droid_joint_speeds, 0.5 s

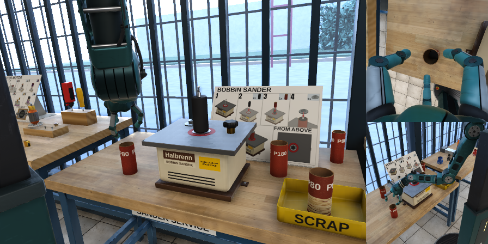R joints -56 13 77 39 -36 120, 340 459 906, 22 37 -90, 3 -93 -37, 78, tips 0 -47 152, 41 24 152, -41 23 152. Torso joints 812. Base. Camera -119 -387 1168, 64 72 -27, 73 -68 -8

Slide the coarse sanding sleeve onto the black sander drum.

[0.01, 0.05, -0.21, 0.19, 0.08, -0.22, 0.47, 0.000, 0.000, 0.000, 0.000, 0.000, 0.000, 0.000, 0.000, 0.000, 0.000, 0.000, 0.000, 0.000]
